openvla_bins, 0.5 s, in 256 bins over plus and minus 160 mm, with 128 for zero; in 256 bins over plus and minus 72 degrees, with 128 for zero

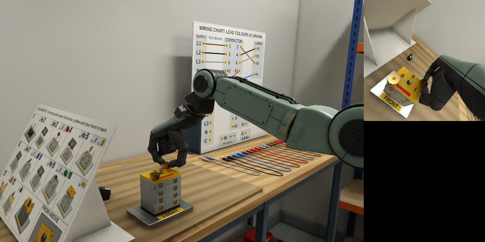R -41 124 809, -2 98 19, -76 -14 64, 8, tips 18 36 129, 24 73 131, 8 54 76, -13 51 68. Base. Camera 399, 2 -98 -19

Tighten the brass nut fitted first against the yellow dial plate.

129 128 127 127 164 135 0 129 128 127 128 128 128 128 128 128 128 129 128 128 128 128
